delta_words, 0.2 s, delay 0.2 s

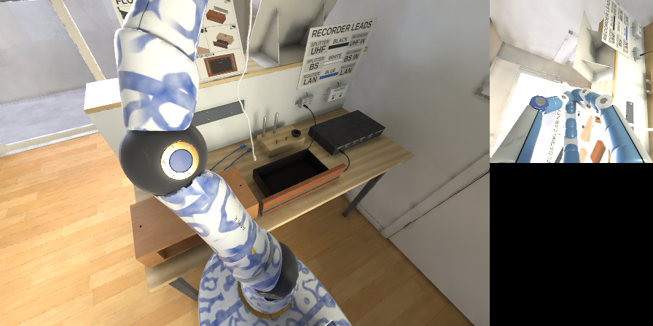R 25 -2 620, 23 24 94, -14 97 -22, 0, tips 0 -3 144, 8 3 146, -8 3 146. Base. Camera 1524, 0 75 66, 100 0 0

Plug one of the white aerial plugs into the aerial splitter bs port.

R right 1 up 90 tipaway 11 ccw 12 tipright 5 open 40t500525481i466481467m534482466 B500500500
